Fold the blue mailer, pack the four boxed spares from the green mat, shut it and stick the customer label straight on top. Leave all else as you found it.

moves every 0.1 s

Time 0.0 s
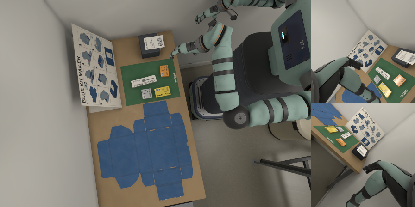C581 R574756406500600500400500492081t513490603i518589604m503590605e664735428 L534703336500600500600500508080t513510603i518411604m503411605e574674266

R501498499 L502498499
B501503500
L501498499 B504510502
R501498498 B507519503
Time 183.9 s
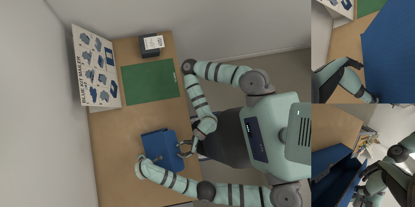C581 R533756232407531480521500402022t512522604i517557606m503556605e548739333 L496775215541586469568448448080t513506603i518412605m503410605e560732188

hold
Ri501500500
hold
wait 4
R500510501501498496500e499494504 L506499498500497500500
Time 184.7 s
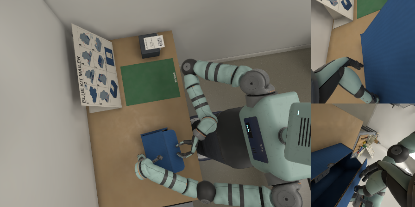C581 R533756232408532479522500402022t512522604i518557605m503556605e548739333 L496775215541586469568448448080t513506603i518412605m503410605e560732188

R499520501502496493500i500499500e499492507 L510499497500495500500
R496519500e500496505 L508499498
R494513499e501500501
R492510498500500501500e501503500 Lt502500500
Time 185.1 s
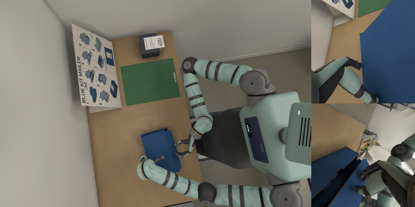C581 R531764232410537477525500403022t512522604i518557606m503556605e548738335 L499775215543586471570448451080t513506603i518412604m503410605e562734186

R491509497499500503500
R492508497499500504500i500500499
R493507498499500504500 L501498500500499501500
R494505498500500503500 L502499500501499502500
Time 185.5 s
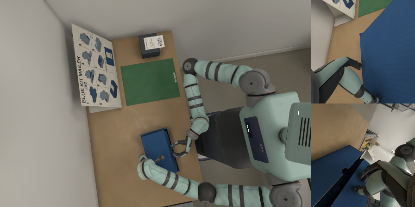C581 R528768231408531476525499403021t512522604i518556605m503555604e550741335 L499775215542586471571449451080t513506603i517411604m503410605e562735186

R495503499m501502501 L503500499502499503500i501499499
R498505499501500498500i500500501 L504501499503498504500
R501508500501501496500 L504502499504497505500
R502509500501501496500m500503502 L504502499504497506500
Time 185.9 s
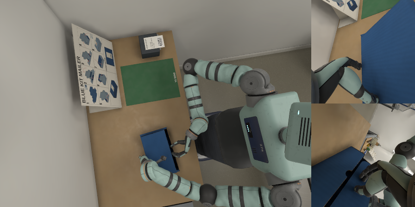C581 R528771231409535476525500403021t512522604i518556605m504555604e550742335 L499775215537590476575455452080t513507603i517412604m503410605e564738183

R503508500501500496500 L505503499504497506500t503500500e508512486
R508501503501500497500m500504503 L505503500504498506500i502498499e507508485
R514493506 L504503500504499505500e506507487
R513488510 L505504499504499505500i502497499
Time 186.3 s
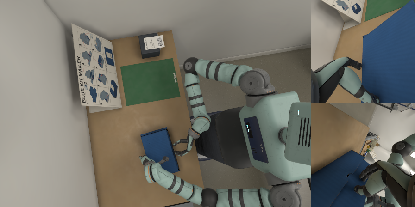C581 R532771233411538476525500403023t512522604i518556606m504558607e551742336 L499776215532593481580463452080t513508602i518413605m503410605e566741178

R510487514m500501500 L505503499504498506500
R507485516m500499499 L504503500504499507500
R505486516m500498499 L504504500505499507500i500498499
R503490510 L504504500505499508500i499499500
